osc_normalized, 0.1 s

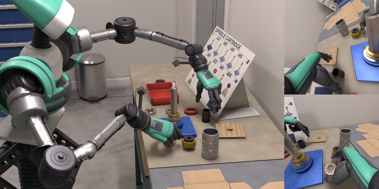R 499 -27 36, 16 62 -77, 97 -25 0, 37, tips 15 11 124, 15 83 125, 6 44 74, -10 40 66, -21 39 60. L 635 167 73, 1 0 -100, -62 78 0, 96, tips 15 10 124, 24 -102 125, 6 -99 125, -10 -40 66, -21 -39 59. Camera 600 -1528 875, -12 91 -41, 99 12 -2

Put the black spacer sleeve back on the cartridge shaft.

[0.003, -0.002, -0.049, 0.000, 0.000, 0.000, 0.23, 0.000, 0.000, 0.000, 0.000, 0.000, 0.000, 0.000, 0.000, 0.000, 0.000, 0.000, 0.000, 0.000, 0.000, 0.000, 0.000, 0.008, -0.044, 0.000, 0.000, 0.000, -0.55, 0.000, -0.029, 0.003, -0.001, 0.026, 0.000, 0.001, 0.032, 0.000, 0.000, 0.000, 0.000, 0.000, 0.000, 0.000]
